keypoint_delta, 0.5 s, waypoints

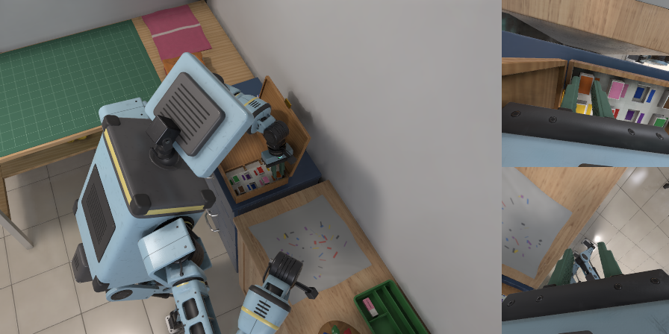R 105 1267 401, 1 100 1, -26 1 -96, 40. L 123 1398 916, 9 98 -19, -91 0 -42, 21. Base. Camera 1445, 1 83 56, 100 -1 0

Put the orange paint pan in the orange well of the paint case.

R500500500 L500504500519499509481499491 B500500500
